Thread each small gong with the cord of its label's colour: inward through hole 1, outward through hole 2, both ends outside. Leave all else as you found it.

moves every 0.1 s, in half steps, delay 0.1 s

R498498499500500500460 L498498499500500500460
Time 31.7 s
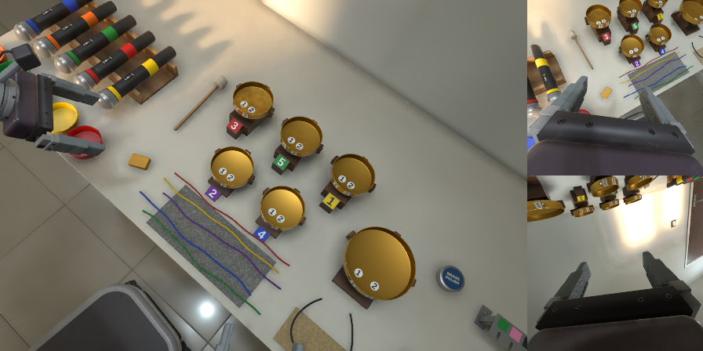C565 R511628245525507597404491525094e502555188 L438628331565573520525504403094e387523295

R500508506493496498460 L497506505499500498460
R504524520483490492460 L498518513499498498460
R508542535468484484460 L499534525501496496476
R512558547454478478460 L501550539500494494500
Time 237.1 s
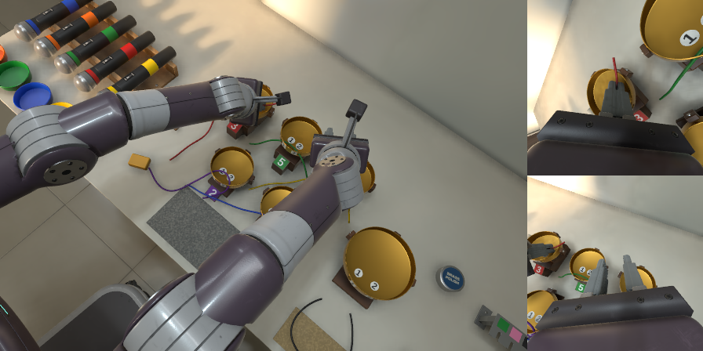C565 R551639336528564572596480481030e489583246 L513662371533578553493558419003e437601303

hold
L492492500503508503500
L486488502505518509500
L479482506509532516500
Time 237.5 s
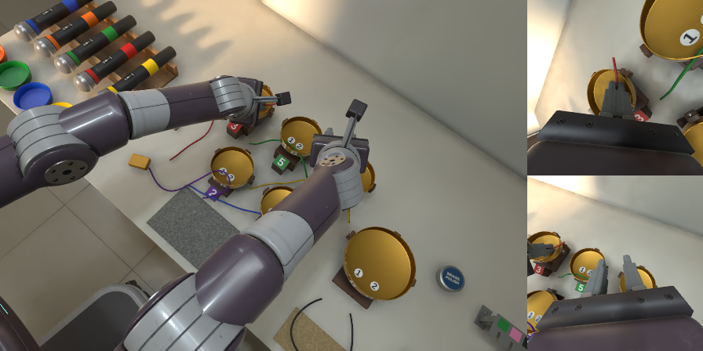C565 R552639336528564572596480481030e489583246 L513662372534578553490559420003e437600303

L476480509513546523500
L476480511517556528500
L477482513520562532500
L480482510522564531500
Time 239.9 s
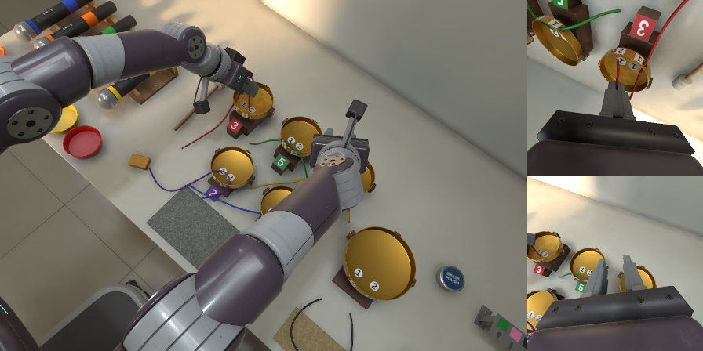C565 R551639336528564572596480481030e489583246 L508653374560577520431537562003e425591315

L488502501470494477500
L491502498479496485500
L495500497489500491500
hold
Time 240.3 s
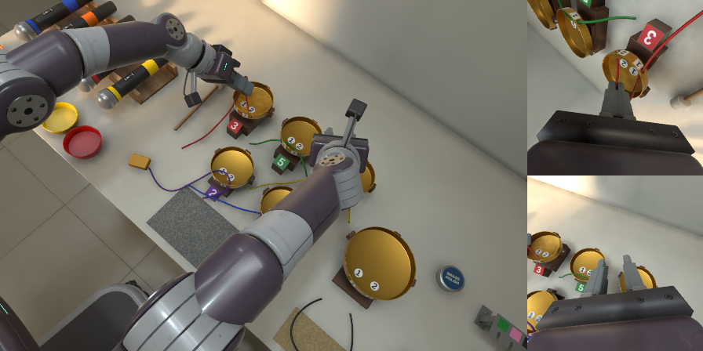C565 R551639336528564572596480481030e489583246 L506654375572569507437561548003e421594320

hold
hold
L499500496
L499502496
L501504496
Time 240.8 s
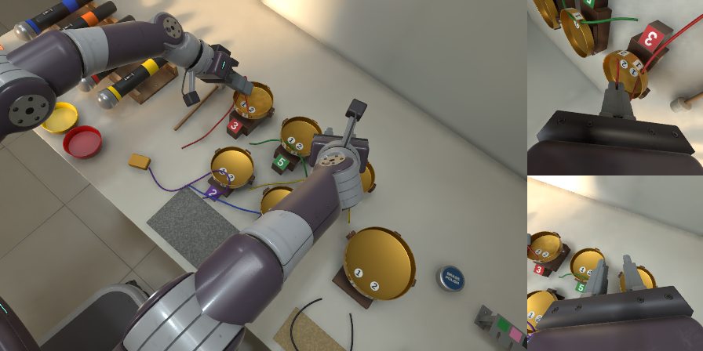C565 R551639336528564572596480481030e489583246 L506655375573568505438563548003e421596321

L502504493
L502504491
L501504489
L501504489
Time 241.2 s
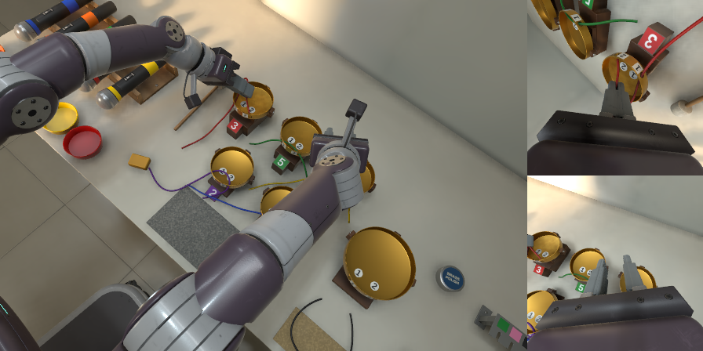C565 R551639336528564572596480481030e489583246 L506656375573568505439563548003e421596320

L501504489
L502504493
L503502497
L504504499
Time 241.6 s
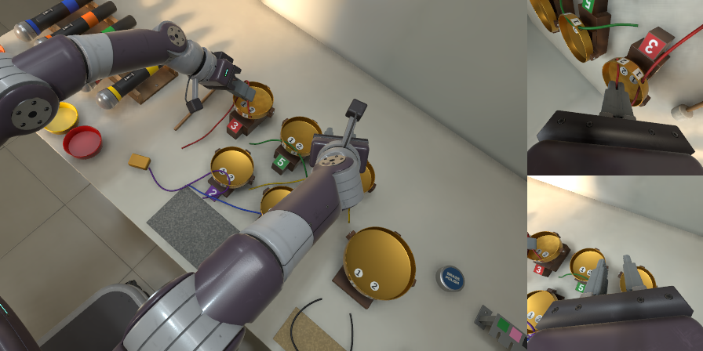C565 R551639336528564572596480481030e489583246 L507657373573568505438563548003e422596320

L506504500
L506506500
L506504500
L506502498
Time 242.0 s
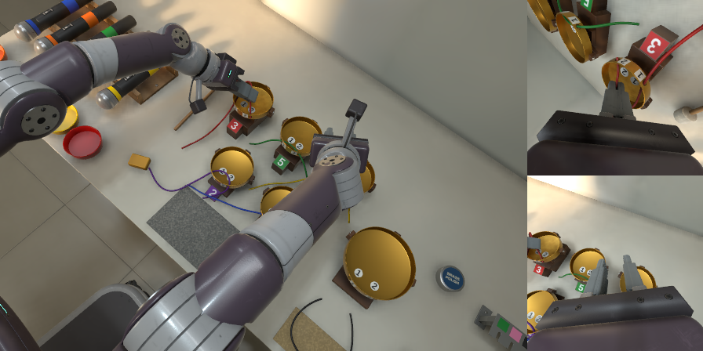C565 R551639336528564572596480481030e489583246 L509659374573568505438563548003e423600320

L503502497
hold
hold
hold
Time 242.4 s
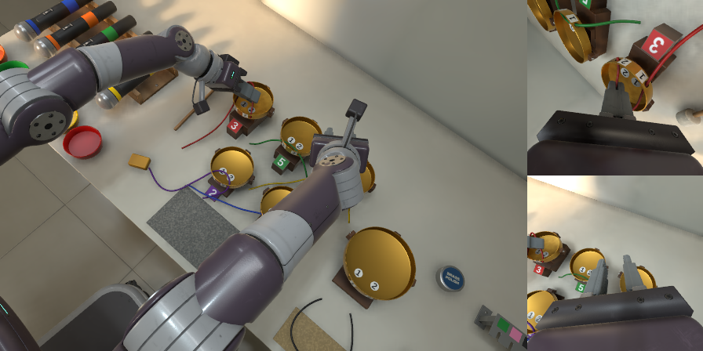C565 R551639336528564572596480481030e489583246 L510660374573568505438563548003e423604320

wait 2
L496498495
hold
L496496495
hold
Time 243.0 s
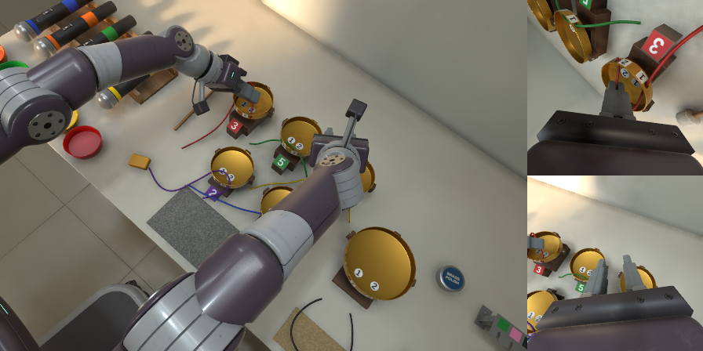C565 R551639336528564572596480481030e489583246 L510660374573568505439563548003e423603320

hold
L496498495
L496498493
L495498491
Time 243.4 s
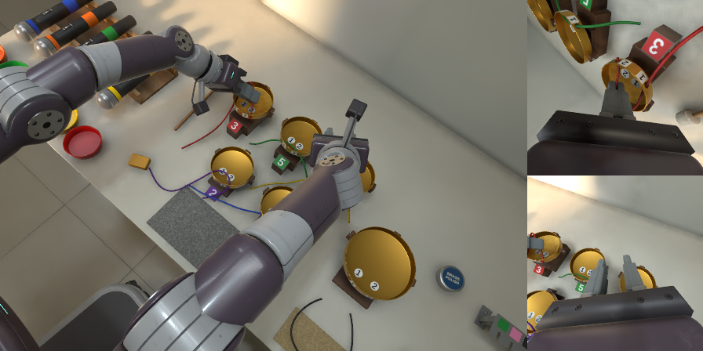C565 R551639336528564572596480481030e489583246 L510660373573568505439563548003e423602320

L494500487
L495500485
L495502483
L495502485
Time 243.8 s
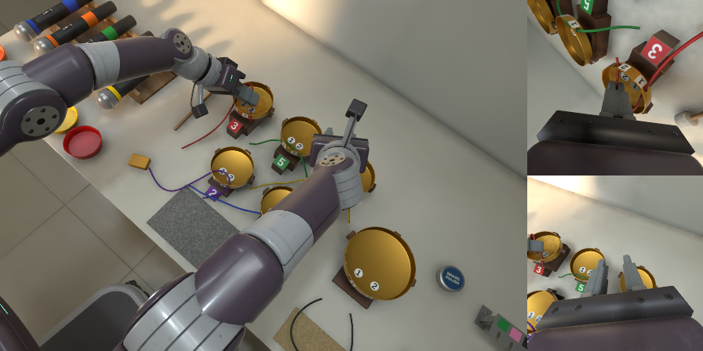C565 R551639336528564572596480481030e489583246 L510660372573568505439563548003e423599319

L496500487
L495500489
L496500493
hold
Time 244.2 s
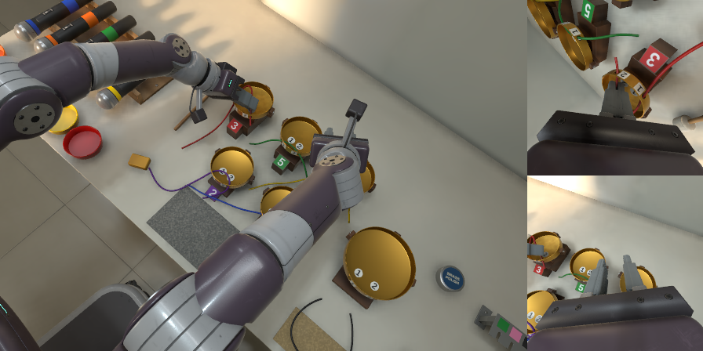C565 R551639336528564572596480481030e489583246 L509661369573568505439563548003e423596318

hold
L499498496
hold
hold
hold
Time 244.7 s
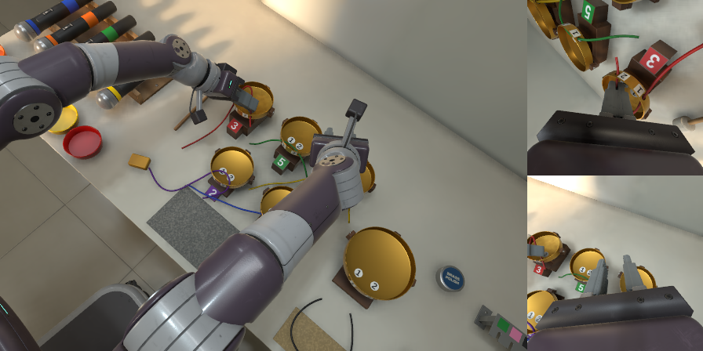C565 R551639336528564572596480481030e489583246 L509661369573568505439563548003e423596318

L498498499500500500510
hold
hold
L497496497
L497492497
